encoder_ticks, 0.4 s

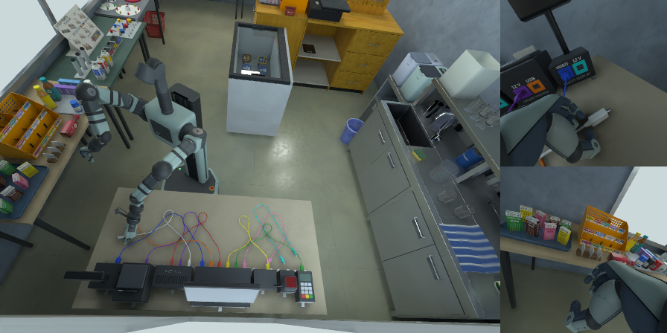R joints 140 13 24 128 64 5 98, 462 -308 134, 42 0 -91, 1 -100 0, 22, tips 13 15 91, 14 63 92, 5 37 63, -8 33 56. L joints 106 7 26 78 28 18 36, 663 151 3, 29 -33 -90, -76 -65 -1, 12, tips 14 -22 90, 15 -57 92, 6 -36 62, -8 -34 56. Torso joints 689. Base. Camera 712 796 1336, -53 -19 -83, -50 86 12
3644,2197,2318,3499,2779,2106,3160,22,13,15,91,14,63,92,5,37,63,-8,33,56,3255,2125,2348,2931,2368,2252,2457,12,14,-22,90,15,-57,92,6,-36,62,-8,-34,56,689,0,0,2048

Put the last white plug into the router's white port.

3643,2197,2318,3497,2778,2106,3159,22,13,16,91,13,63,92,5,37,63,-8,33,56,3238,2121,2345,2917,2362,2255,2456,12,14,-22,90,15,-57,92,6,-36,62,-8,-34,56,689,0,0,2048
